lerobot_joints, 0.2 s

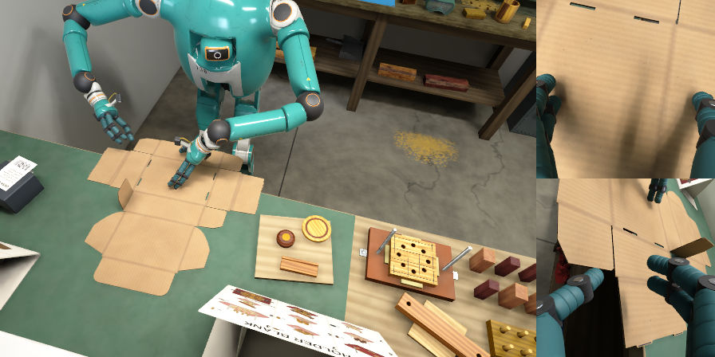R joints 12 73 -17 116 112 -26 -16, 443 -239 44, 50 72 -47, 74 -7 67, 42, tips 0 -30 146, 12 28 147, -12 29 147. L joints 74 42 -61 93 84 -53 66, 510 -26 25, 8 -61 -78, -99 -15 2, 126, tips 0 75 145, 12 -74 147, -12 -73 147. Torso joints 445. Base. Camera 1192 344 962, -60 -6 -80, -18 98 7
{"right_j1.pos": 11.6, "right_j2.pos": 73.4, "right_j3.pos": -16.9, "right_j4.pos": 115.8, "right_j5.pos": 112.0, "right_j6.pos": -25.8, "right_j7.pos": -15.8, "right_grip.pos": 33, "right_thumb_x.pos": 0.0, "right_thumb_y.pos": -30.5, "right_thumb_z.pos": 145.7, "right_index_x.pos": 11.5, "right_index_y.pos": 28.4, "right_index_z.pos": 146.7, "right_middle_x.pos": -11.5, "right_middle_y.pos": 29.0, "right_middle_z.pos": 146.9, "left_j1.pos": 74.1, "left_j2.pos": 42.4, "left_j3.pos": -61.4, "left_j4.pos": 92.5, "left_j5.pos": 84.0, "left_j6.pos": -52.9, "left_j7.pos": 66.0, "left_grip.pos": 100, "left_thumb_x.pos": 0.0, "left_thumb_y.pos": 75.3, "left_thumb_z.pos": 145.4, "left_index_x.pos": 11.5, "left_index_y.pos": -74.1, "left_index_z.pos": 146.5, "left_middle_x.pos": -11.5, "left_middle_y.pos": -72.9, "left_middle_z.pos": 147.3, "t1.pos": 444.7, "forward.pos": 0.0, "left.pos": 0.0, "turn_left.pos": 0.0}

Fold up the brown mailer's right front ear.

{"right_j1.pos": 11.9, "right_j2.pos": 73.3, "right_j3.pos": -17.2, "right_j4.pos": 115.7, "right_j5.pos": 111.4, "right_j6.pos": -25.5, "right_j7.pos": -15.8, "right_grip.pos": 33, "right_thumb_x.pos": 0.0, "right_thumb_y.pos": -30.5, "right_thumb_z.pos": 145.6, "right_index_x.pos": 11.5, "right_index_y.pos": 28.8, "right_index_z.pos": 147.0, "right_middle_x.pos": -11.5, "right_middle_y.pos": 29.3, "right_middle_z.pos": 147.0, "left_j1.pos": 73.5, "left_j2.pos": 40.9, "left_j3.pos": -61.5, "left_j4.pos": 89.1, "left_j5.pos": 88.1, "left_j6.pos": -54.7, "left_j7.pos": 63.5, "left_grip.pos": 93, "left_thumb_x.pos": 0.0, "left_thumb_y.pos": 75.1, "left_thumb_z.pos": 145.5, "left_index_x.pos": 11.5, "left_index_y.pos": -74.1, "left_index_z.pos": 146.5, "left_middle_x.pos": -11.5, "left_middle_y.pos": -46.9, "left_middle_z.pos": 152.4, "t1.pos": 443.7, "forward.pos": -0.1, "left.pos": 0.0, "turn_left.pos": 0.0}
